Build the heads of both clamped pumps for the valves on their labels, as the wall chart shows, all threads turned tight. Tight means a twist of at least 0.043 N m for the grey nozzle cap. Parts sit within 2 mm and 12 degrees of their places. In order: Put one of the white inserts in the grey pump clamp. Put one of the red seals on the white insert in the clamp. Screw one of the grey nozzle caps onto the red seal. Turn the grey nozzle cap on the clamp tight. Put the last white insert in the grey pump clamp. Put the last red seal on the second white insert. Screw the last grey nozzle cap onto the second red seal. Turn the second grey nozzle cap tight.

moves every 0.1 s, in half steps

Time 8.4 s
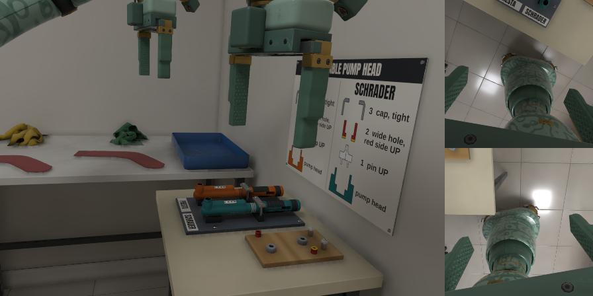C514 R514516337500600500549500413110e513470266 L468504408500600500549500413110e407464444

hold
B501502503
B505507512
R498498502 L498500502 B509513524
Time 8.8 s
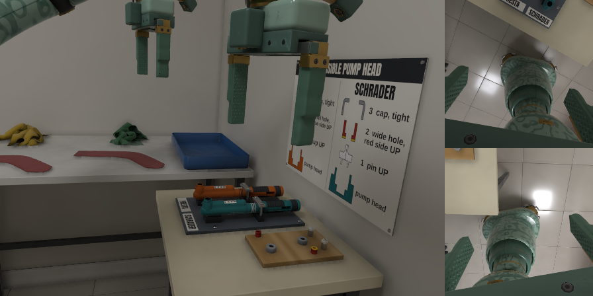C514 R514516342500600500551500414110e514470269 L466504412500600501551500414110e405463445

B513519535
B517524543
B519528549
B520530553
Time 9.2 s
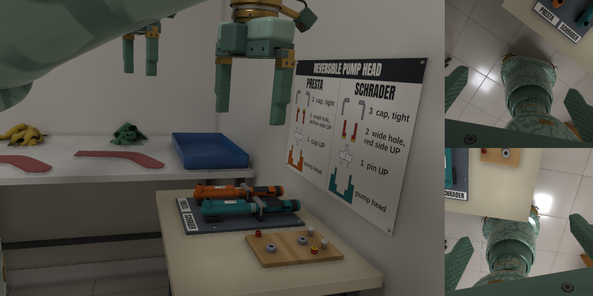C514 R511516367500600500561500421110e520470296 L455504431500600500561500421110e390464458

B520530554
B519528551
B517525545
B514521537
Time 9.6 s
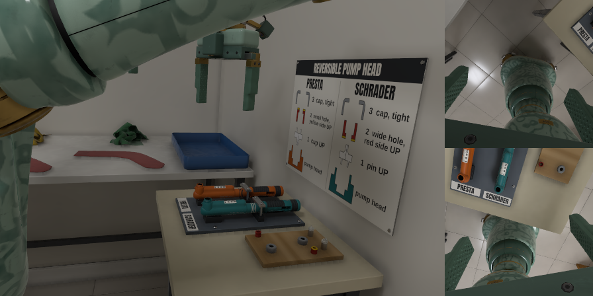C514 R501516402500600499573499432110e522470330 L436505456500600500573500432110e369464470

B510516528
B506509517
hold
R503500493
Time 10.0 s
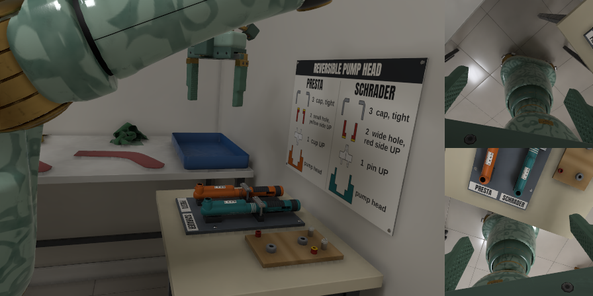C514 R497516411500600499576499435110e522470343 L430504462500600500576500435110e360464474

hold
hold
hold
hold
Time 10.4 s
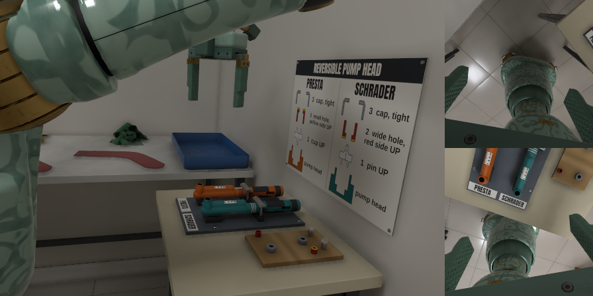C514 R498516411500600499576500435110e522470343 L430505462500600500576500435110e361464474

hold
R507506495500502500500
R517516493500506500460
R534532486500510500460
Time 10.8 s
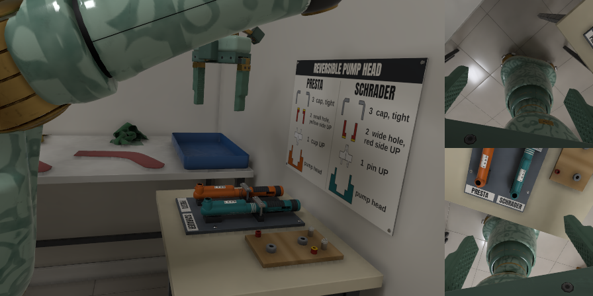C514 R500519410500600500574500433083e522472342 L430504462500600500576500435110e361464474

R551546479500514500460
R564560474500518500460
R572566471500522500460
R574568469500524500480
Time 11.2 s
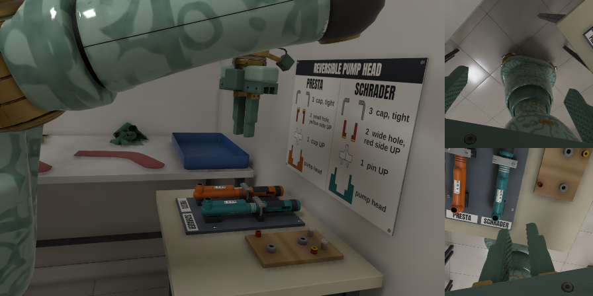C514 R513531405499600499565500424018e526479334 L430504462500600500576500435110e361464474

R576570468502524498500
R576570470502522498500
R576570470500522500500
R578570470500522500500
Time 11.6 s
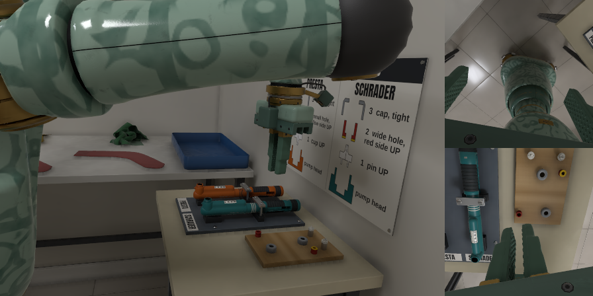C514 R529546398499600500551500414010e529488326 L430504462500600500576500435110e361464474

R576568470500522500500
R576568468500524498500
R574568471502522498500
R566562474502520500500
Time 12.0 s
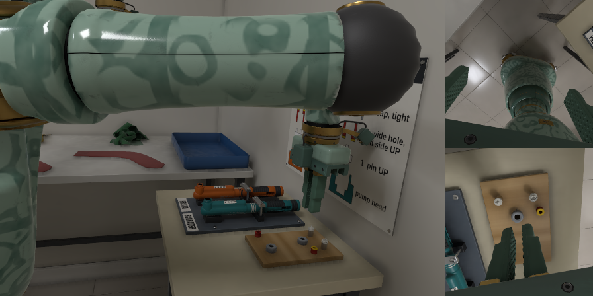C514 R548564390499600500534500406010e530496322 L430504462500600500576500435110e361464474

R555550478500516500500
R540534485500512498500
R525520492502508498500
R511508496
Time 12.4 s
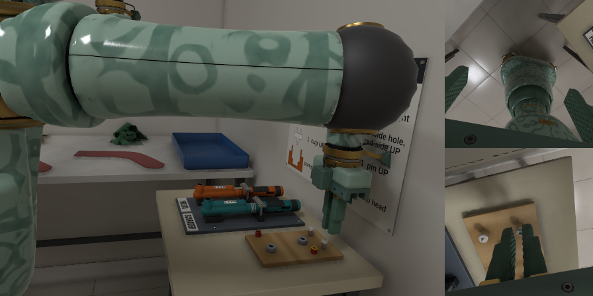C514 R556570387500600500526500404010e530500321 L430504462500600500576500435110e361464474

R502502498
hold
hold
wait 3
R498496500
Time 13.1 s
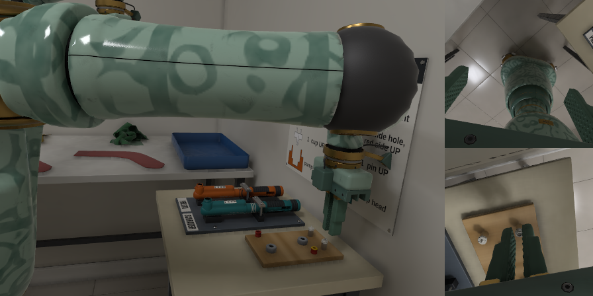C514 R556571387500600500526500404010e530500321 L430504462500600500576500435110e361464474

hold
hold
hold
R498506500
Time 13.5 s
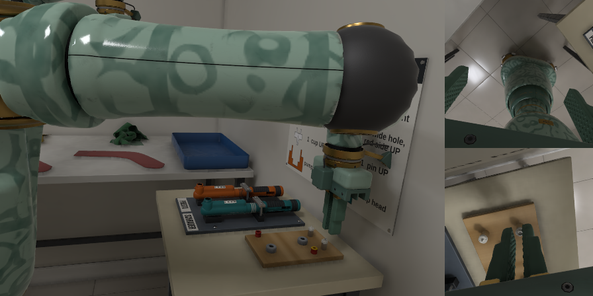C514 R555570387500600500526500404010e530500321 L430504462500600500576500435110e361464474

R496514499
R496520499
R496520499
R498514498
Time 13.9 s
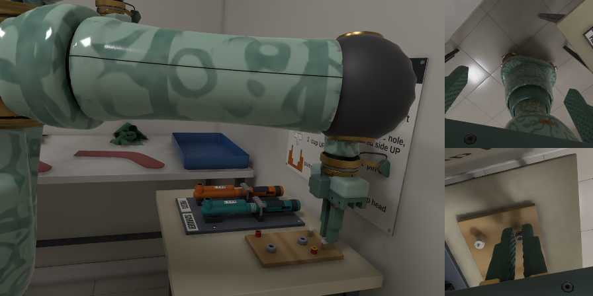C514 R555575387500600500526500404010e530502321 L430504462500600500576500435110e361464474

R498508500
R498504500
hold
hold
R500502498500500500497
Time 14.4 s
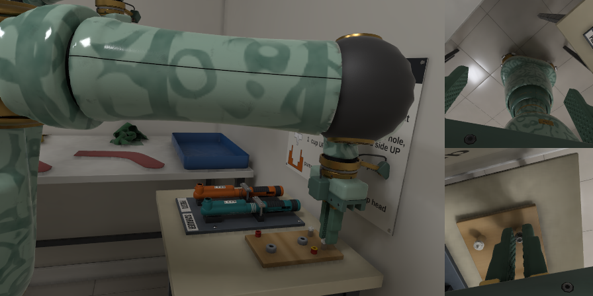C514 R555575387500600500526500404010e530502322 L430504462500600500576500435110e361464474

hold
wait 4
R500500500
R500496500
R498490500
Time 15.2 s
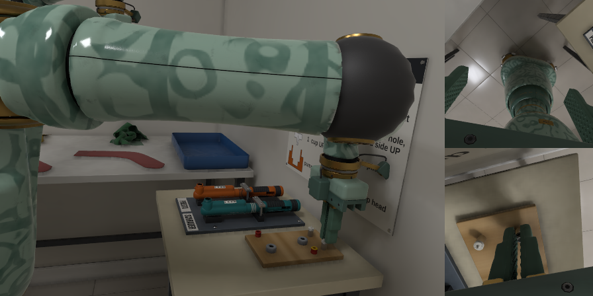C514 R555575387500600500526500404006e530502322 L430504462500600500576500435110e361464474

R496482501
R487476506
R475476517
R455474532
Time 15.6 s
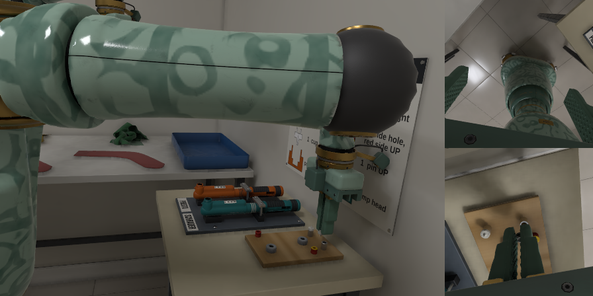C514 R552571389500600500526500404006e530500322 L430504462500600500576500435110e361464474

R439474543
R426474552
R417474557
R413476560
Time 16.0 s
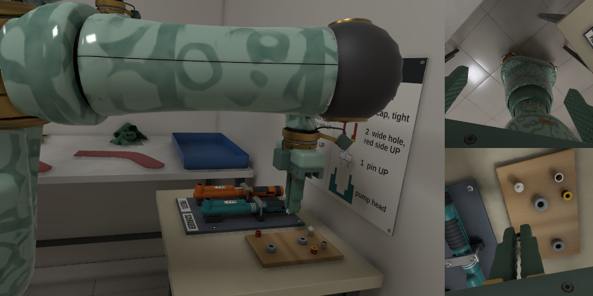C514 R537565400501600500526500404006e530498329 L430504462500600500576500435110e361464474

R413480560
R413484560498500502500
R414488562
R414494562
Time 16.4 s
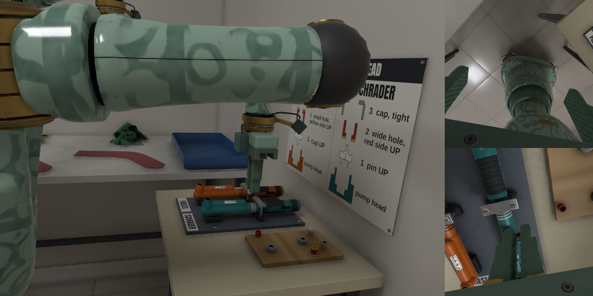C514 R518562414500600500526500404006e528496343 L430504462500600500576500435110e361464474

R411500560
R415502558
R421504557
R433506548
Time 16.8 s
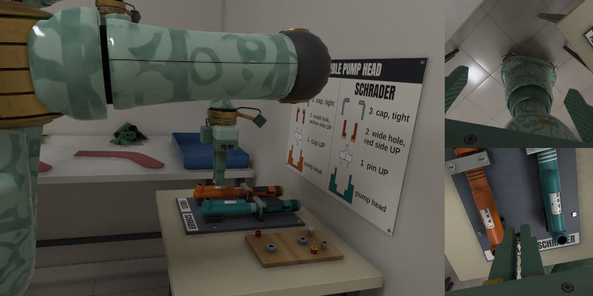C514 R500562427500600499526499403006e523497359 L430504462500600500576500435110e361464474

R449510535
R467510522
R482506511
R493502505
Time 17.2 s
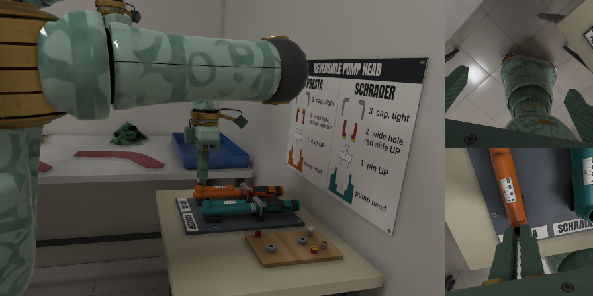C514 R492564433500600499526500404006e519499366 L430504462500600500576500435110e361464474

hold
hold
hold
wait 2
R504500499
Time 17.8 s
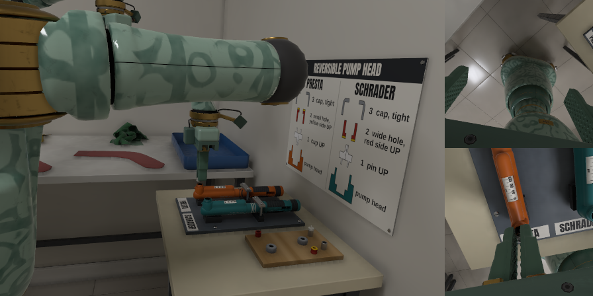C514 R492564433500600500526500404006e519499367 L430504462500600500576500435110e361464474

R506502499
R504504499
R502506500
R500506498
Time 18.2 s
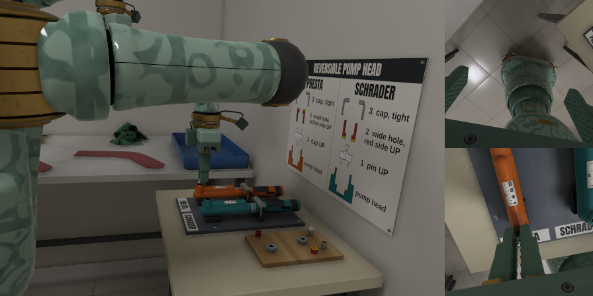C514 R493566433500600500526500404006e519500366 L430504462500600500576500435110e361464474

R500506498
R500504500
R500504500
R498504498
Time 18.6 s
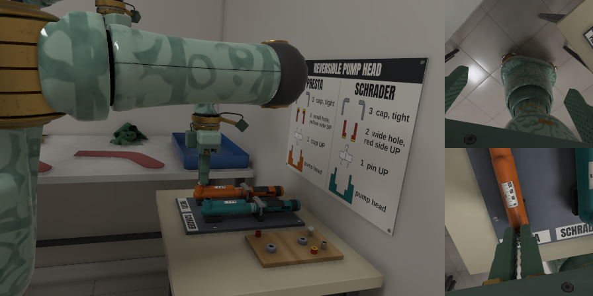C514 R493566433500600500526500404006e519500366 L430504462500600500576500435110e361464474

R498506498
R500508498
R500510498
hold
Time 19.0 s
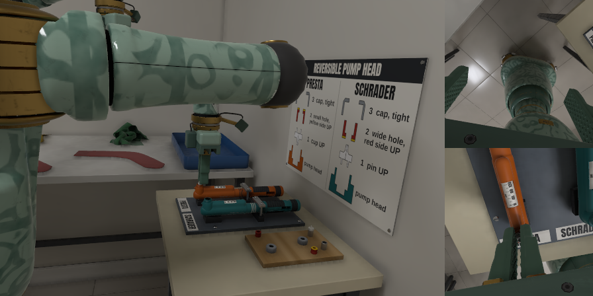C514 R493566433500600500526500404006e519500366 L430504462500600500576500435110e361464474

hold
hold
R500504498
R500498498
R500496498
